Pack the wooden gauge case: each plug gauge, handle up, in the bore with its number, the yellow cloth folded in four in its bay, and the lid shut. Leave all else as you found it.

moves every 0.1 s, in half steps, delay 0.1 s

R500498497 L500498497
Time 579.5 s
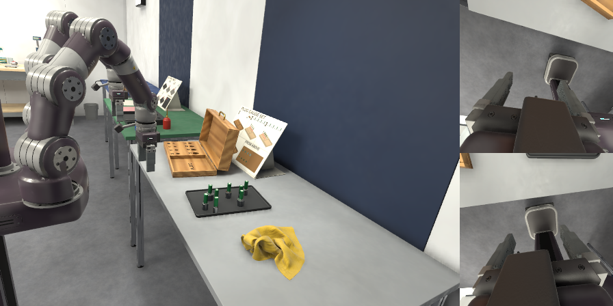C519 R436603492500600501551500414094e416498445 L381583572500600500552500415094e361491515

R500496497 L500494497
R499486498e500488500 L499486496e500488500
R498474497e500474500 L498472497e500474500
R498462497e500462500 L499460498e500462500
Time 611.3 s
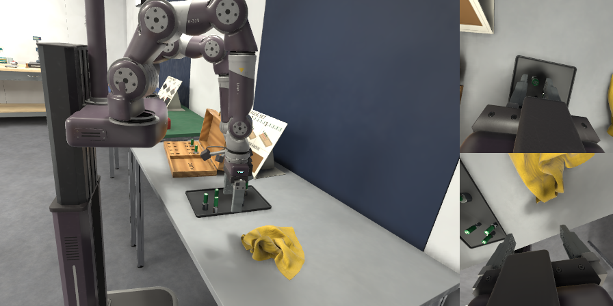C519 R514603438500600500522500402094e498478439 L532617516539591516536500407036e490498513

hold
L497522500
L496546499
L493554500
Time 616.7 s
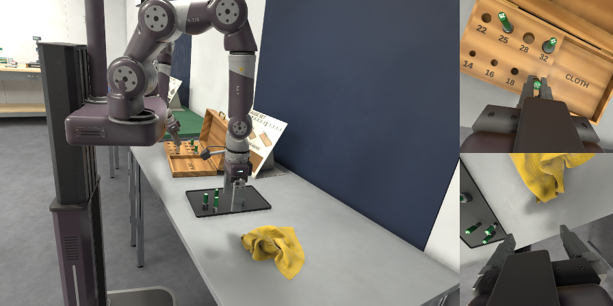C519 R513603438500600500522500402094e499478439 L447619604536591522552500414015e426498599

L500510500
L498508499
L498508499
L498508499
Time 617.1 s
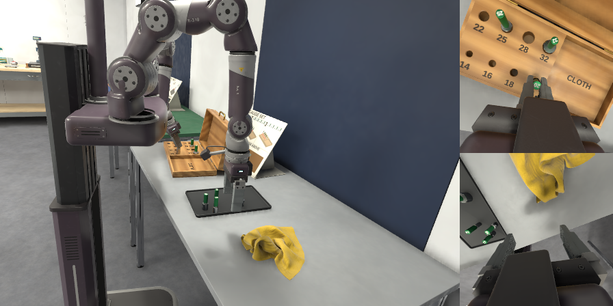C519 R513603438500600500522500402094e499478439 L448621604536591522552500414015e427500600

L500510497
L501512498
L501510498
L500510497
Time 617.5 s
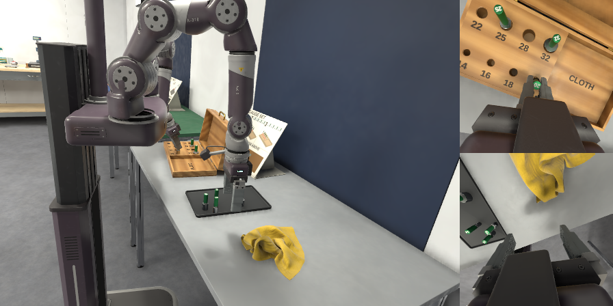C519 R513603438500600500522500402094e499478439 L447624604536591522552500414015e427503600

L500510497
L500510497
L501506498
L501502498
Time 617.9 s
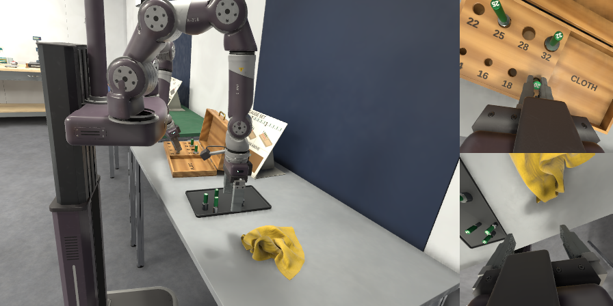C519 R513603438500600500522500402094e499478439 L447626604536591522552500414015e427505601

hold
hold
L500498500
hold
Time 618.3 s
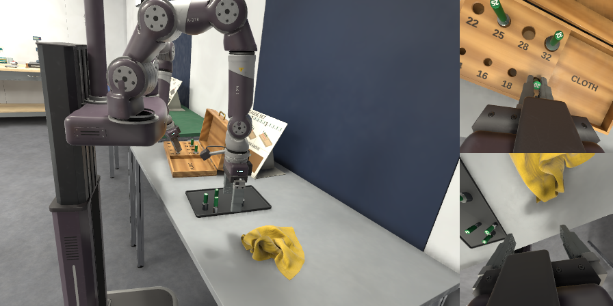C519 R513603438500600500522500402094e499478439 L447627604536591522552500414015e427506601

hold
hold
L498498499
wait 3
L500498497500500500515
hold
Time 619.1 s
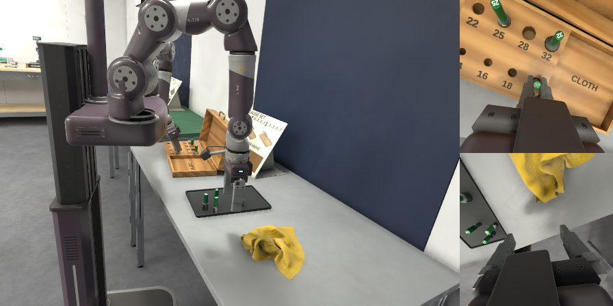C519 R513603438500600500522500402094e499478439 L447627604536591522552500414015e427506601

hold
hold
L498498499500500500503
L498484499
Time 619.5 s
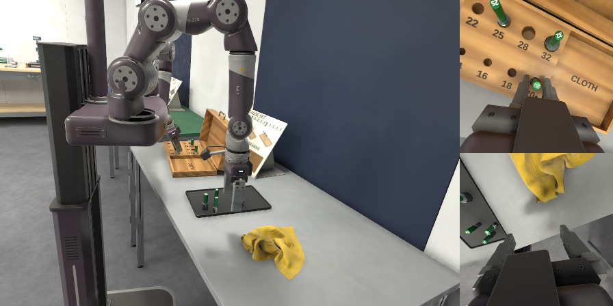C519 R513603438500600500522500402094e499478439 L447627604536591522552500414030e427506601

L500460497500500500503
L508438481500504500500
L521426456498514503500
L537440426495524507500
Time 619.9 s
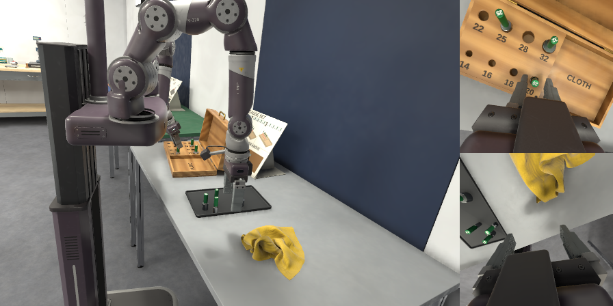C519 R513603438500600500522500402094e499478439 L448619603536591521551500414036e428498599

L550472401494532508500
L556496386491538509500
L555502380491540506500
L551502379493538503500
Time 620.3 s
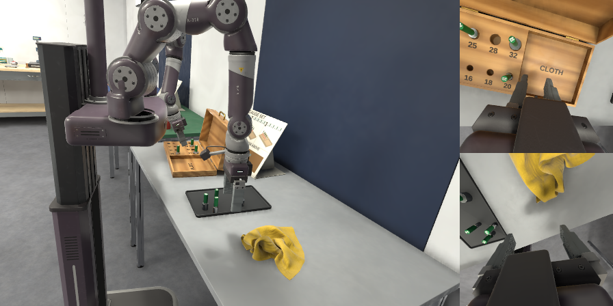C519 R513603438500600500522500402094e499478439 L458612585534594510532499405036e442490590

L549502378496538499500
L548502380495536497500
L545500377495536497500
L542500375495536497500
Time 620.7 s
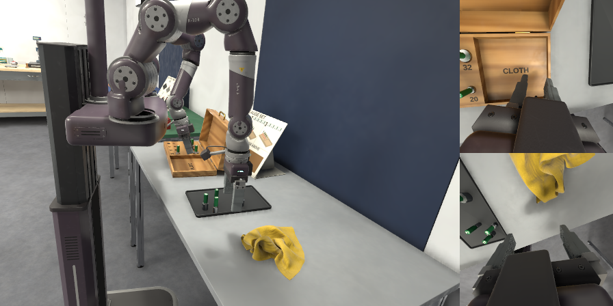C519 R514603438500600500522500402094e499478439 L469613560534594498505496400036e464492574

L542500375495536497500
L539502376495534497500
L536502376495534497500
L534500375495534497500
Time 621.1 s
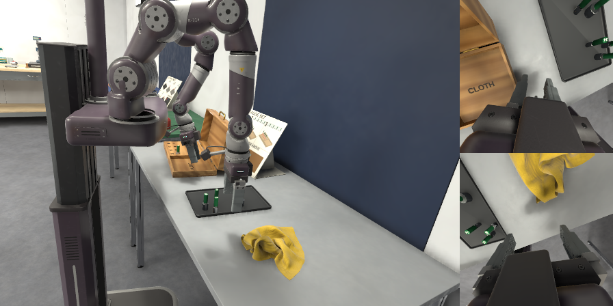C519 R514603438500600500522500402094e499478439 L478613534533594488481494402036e479493544

L533500374495534497500
L532502375498532496500
L532502375500532493500
L529500379501532488500
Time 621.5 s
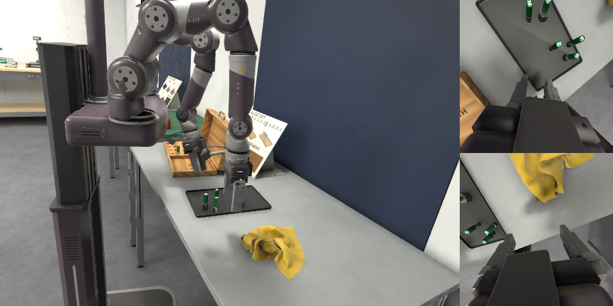C519 R514603438500600500522500402094e499478439 L485614508531593479458493409036e478492516

L527500385502530490500
L521508407501524491500
L512518438502516494500
L506516467501510496500
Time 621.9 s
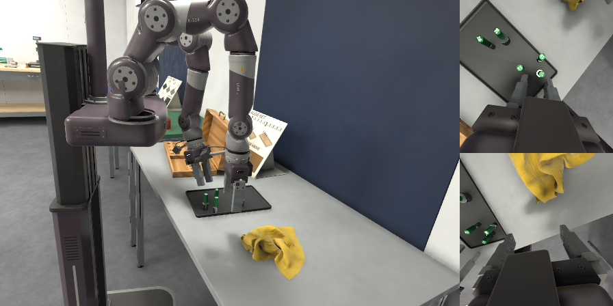C519 R514603438500600500522500402094e499478439 L491615484533591475441499420036e472493499

L501508488
hold
hold
hold
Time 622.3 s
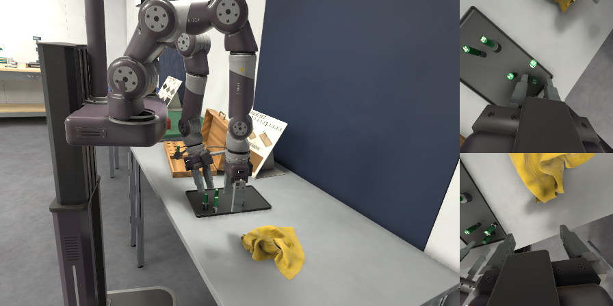C519 R514603438500600500522500402094e499478439 L492617480533591474437501422036e472496496

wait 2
L499498502
hold
L498498503
hold
L498498503
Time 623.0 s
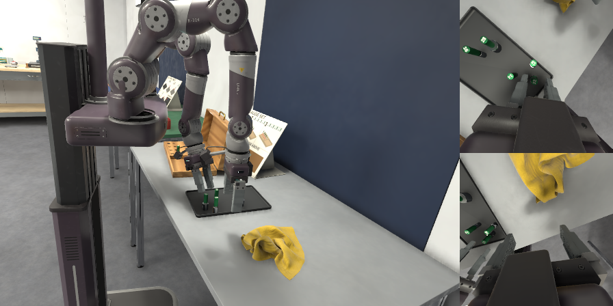C519 R514603438500600500522500402094e499478439 L492617480533591474437500422036e472495496

hold
hold
L498522503
L497546505
L494556505
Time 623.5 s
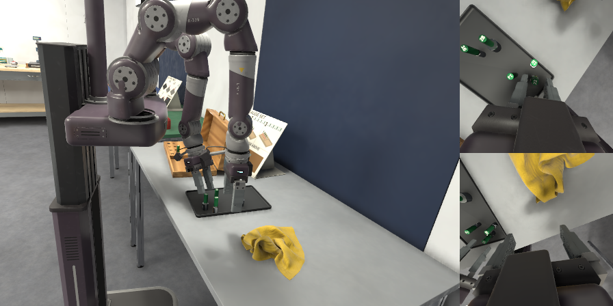C519 R513603438500600500522500402094e499478439 L492620480533591474437500422036e473497496

L495548504500500500464
L496528502
hold
hold
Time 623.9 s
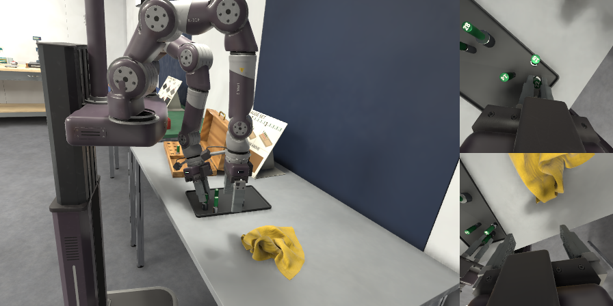C519 R514603438500600500522500402094e499478439 L492628481533591474437500422015e475507495

hold
hold
L496496502
L496474502
L499444502
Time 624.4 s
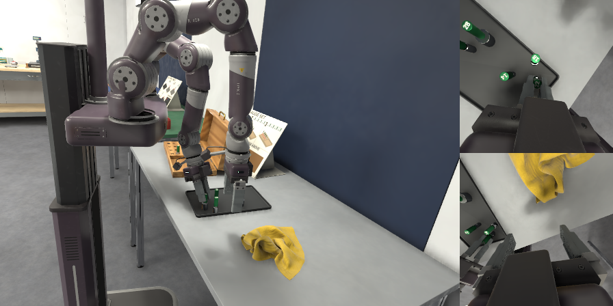C519 R514604438500600500522500402094e499478439 L492628481533591474437500422014e474507495

L498412506500498500500
L495394518500494500500
L486418558500482500500
L477456602500470500500
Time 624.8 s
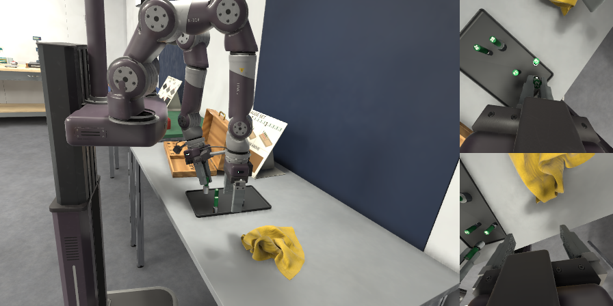C519 R514603438500600500522500402094e499478439 L492610483534591475440500420014e471490498

L473482625500462500500
L473492632500460500500
L473496632501458498500
L471498631501458498500
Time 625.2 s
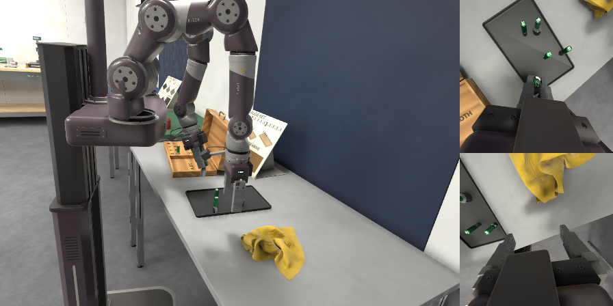C519 R514603438500600500522500402094e499478439 L487606509539591484462499407014e473485513

L468498632503460500500
L468498632502460501500
L469496630502460501500
L468496632501458498500
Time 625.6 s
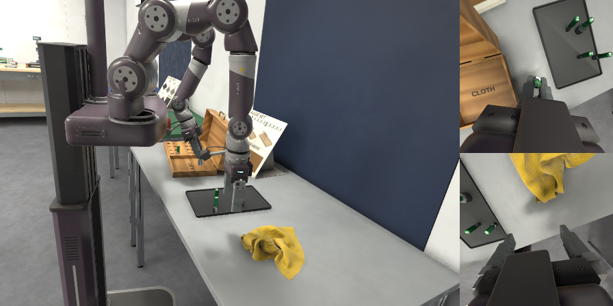C519 R514603438500600500522500402094e499478439 L481606536542591495490499400014e476487538

L470498633501460498500
L471498631502460501500
L471496631502460501500
L471496631502460501500
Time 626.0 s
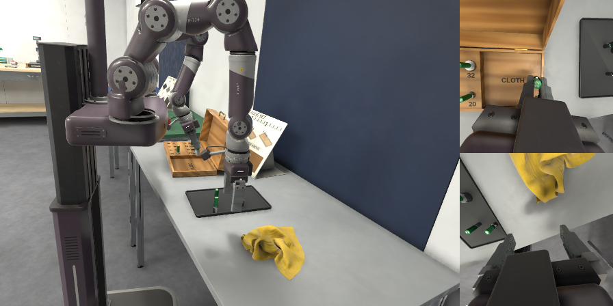C519 R513603438500600500522500402094e499478439 L475606564542591507518499402014e465486567

L471498631502460501500
L469498630502460501500
L469496630502460501500
L469496630502462501500
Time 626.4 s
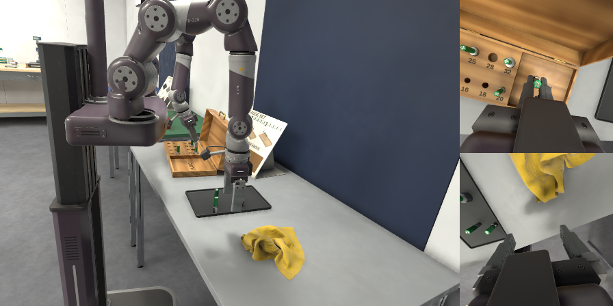C519 R514603438500600500522500402094e499478439 L469605591538591518545499411014e450484583

L469496630502462501500
L470496633502462501500
L471498631502460501500
L469498630503460500500
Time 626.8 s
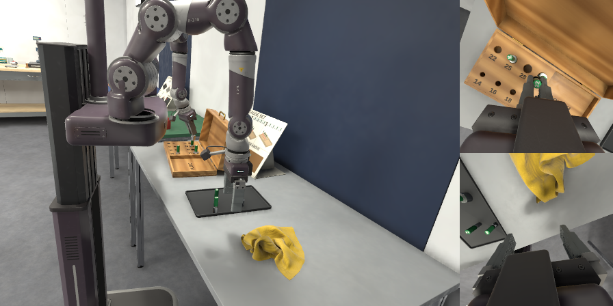C519 R514603438500600500522500402094e499478439 L464605619531591528567500426014e442484592

L469498630503462500500
L471502624502464501500
L477524599502470501500
L482548568503480500500
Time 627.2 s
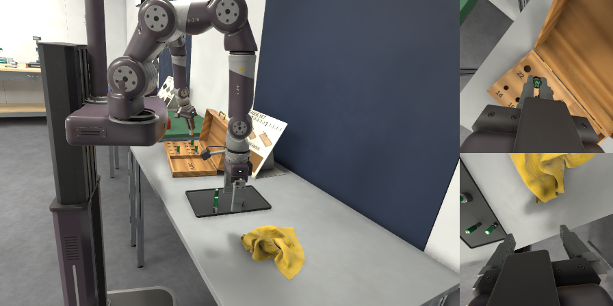C519 R513603438500600500522500402094e499478439 L458607645523591535584500446014e438488600

L489554536501490498500
L494546513
L497526500
L498508496502498501500
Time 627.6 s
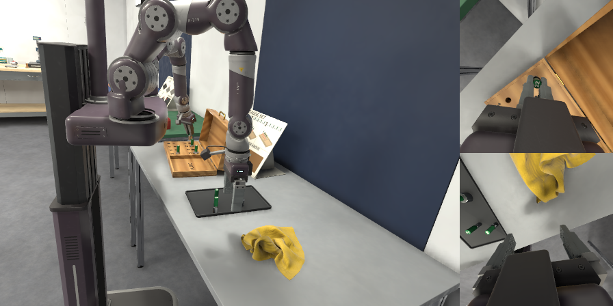C519 R514603438500600500522500402094e499478439 L456618652521591536587499451014e438500605

hold
hold
hold
hold
hold
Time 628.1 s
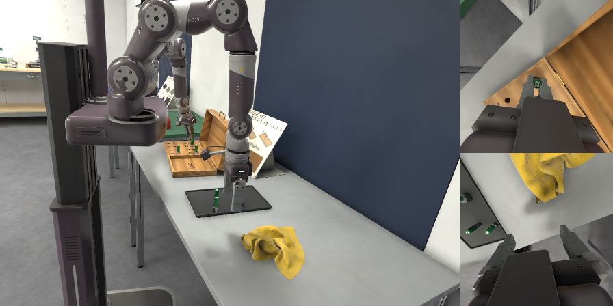C519 R514603438500600500522500402094e499478439 L456618652520591537588500452014e438502605

hold
hold
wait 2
L499496494
hold
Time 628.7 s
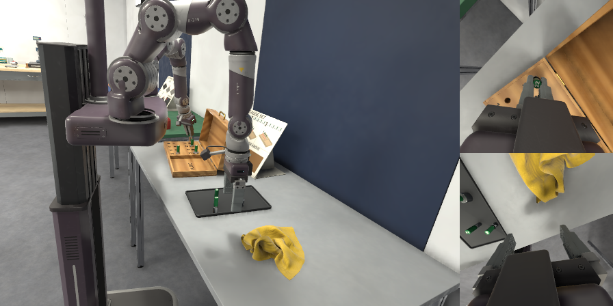C519 R514603438500600500522500402094e499478439 L456618652520591537588500452014e438502605

hold
hold
hold
L500502497
L501506496
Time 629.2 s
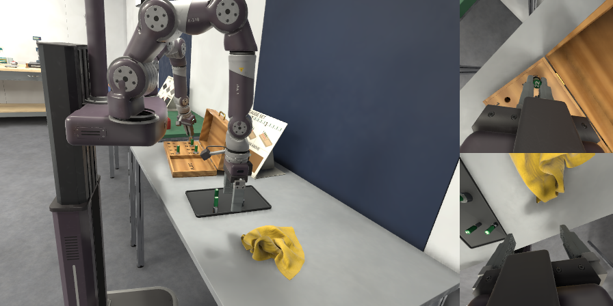C519 R513603438500600500522500402094e499478439 L456618651520591537588500452015e438501605

L499508494
L499508494
L499510494
L500508497
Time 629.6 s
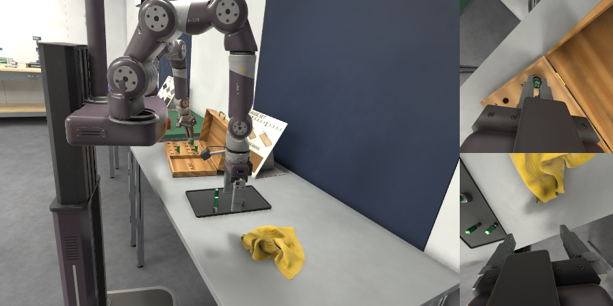C519 R513603438500600500522500402094e499478439 L457621651520591537588500452015e438503605

L498508499
L498508499
L498510496
L498508496
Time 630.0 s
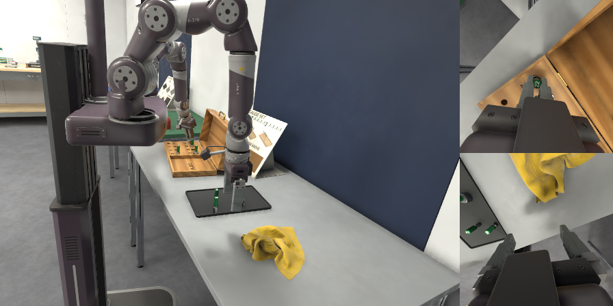C519 R513603438500600500522500402094e499478439 L457623651520591537588500452015e439506605

L500508497
L500508497
L498508496
L498508496
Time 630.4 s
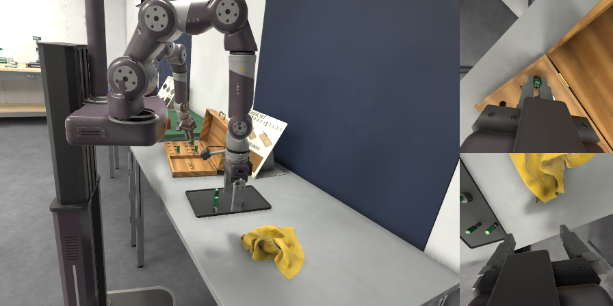C519 R513603438500600500522500402094e499478439 L457626651520591537588500452015e439508606

hold
hold
L500496497
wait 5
L500498497501500498515
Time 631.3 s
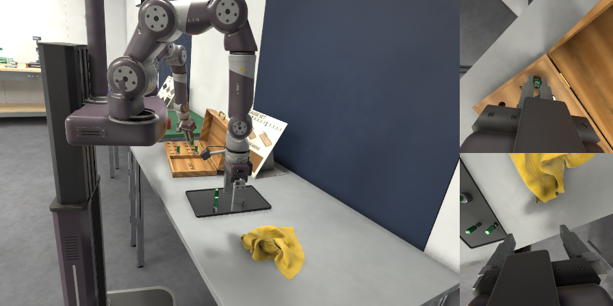C519 R513603438500600500522500402094e499478439 L457627651520591537588500452015e439509606

hold
hold
hold
L497482498500500500503
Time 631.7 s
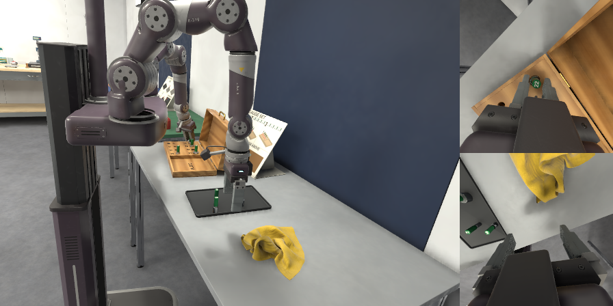C519 R514603438500600500522500402094e499478439 L457627651520590537588500452030e439509606

L497454498
L504432481500506500503
L511424449500518500500
L521440415500528500500
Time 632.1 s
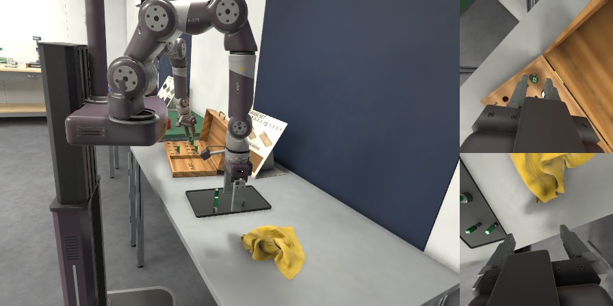C519 R513603438500600500522500402094e499478439 L457617648521590537586500449036e439502604

L531470387498538499500
L537492372498544499500
L535500368498546499500
L536502366500546500500
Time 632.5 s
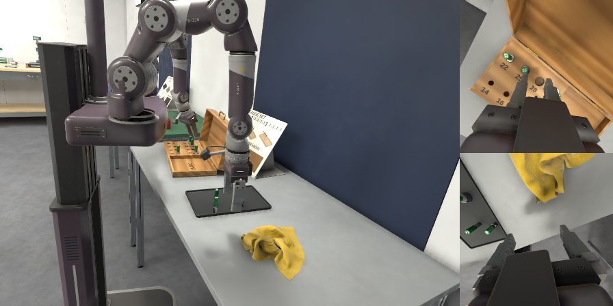C519 R513603438500600500522500402094e499478439 L464611625530590530569500428036e441491597

L534502365500546500500
L534500365498546499500
L532500364498546499500
L532500364498546499500
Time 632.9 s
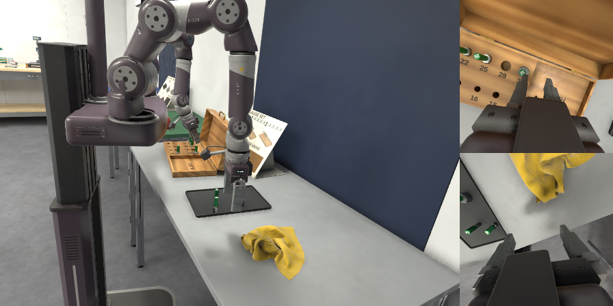C519 R514603438500600500522500402094e499478439 L472611598538591519543501410036e448490589

L531502365498546499500
L531502365498546499500
L531500365498548499500
L530500367498546499500
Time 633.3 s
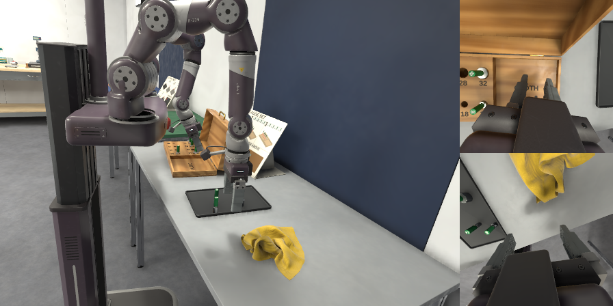C519 R514603438500600500522500402094e499478439 L479612570542591506512501401036e461491577

L529500366498546499500
L529500366498546499500
L529502366498548499500
L530502367498546499500
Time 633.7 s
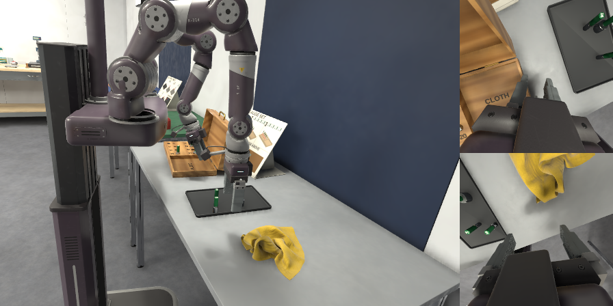C519 R514603438500600500522500402094e499478439 L486612543541591492479501402036e475492555

L529500369498546499500
L527500368497546500500
L527500368497546500500
L529500369498546499500
